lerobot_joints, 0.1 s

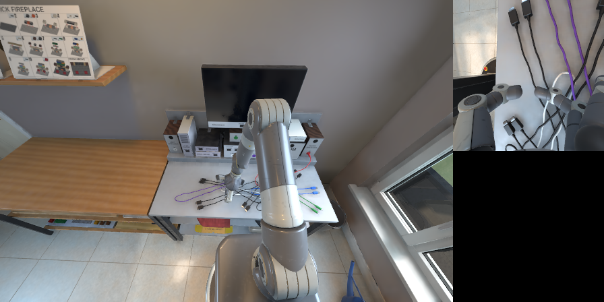R joints -3 48 4 116 19 37 -25, 445 136 45, -25 29 -92, 96 -4 -27, 21, tips 0 -23 158, 30 125 157, 0 21 160, -30 125 157. Torso joints 812. Base. Camera 19 153 921, 68 -3 -74, -4 -100 0
{"j1.pos": -3.2, "j2.pos": 47.9, "j3.pos": 4.4, "j4.pos": 116.4, "j5.pos": 19.3, "j6.pos": 37.5, "j7.pos": -25.1, "grip.pos": 14, "thumb_x.pos": 0.0, "thumb_y.pos": -23.3, "thumb_z.pos": 158.0, "index_x.pos": 30.3, "index_y.pos": 124.8, "index_z.pos": 156.9, "middle_x.pos": 0.0, "middle_y.pos": 20.8, "middle_z.pos": 159.9, "ring_x.pos": -30.3, "ring_y.pos": 124.9, "ring_z.pos": 156.6, "t1.pos": 812.2, "forward.pos": 0.0, "left.pos": 0.0, "turn_left.pos": 0.0}

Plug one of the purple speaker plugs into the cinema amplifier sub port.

{"j1.pos": -3.5, "j2.pos": 46.8, "j3.pos": 3.7, "j4.pos": 115.3, "j5.pos": 17.9, "j6.pos": 39.9, "j7.pos": -24.8, "grip.pos": 13, "thumb_x.pos": 0.0, "thumb_y.pos": -23.3, "thumb_z.pos": 158.2, "index_x.pos": 30.3, "index_y.pos": 124.8, "index_z.pos": 156.4, "middle_x.pos": 0.0, "middle_y.pos": 21.2, "middle_z.pos": 160.0, "ring_x.pos": -30.3, "ring_y.pos": 124.9, "ring_z.pos": 156.4, "t1.pos": 812.3, "forward.pos": 0.0, "left.pos": 0.0, "turn_left.pos": 0.0}
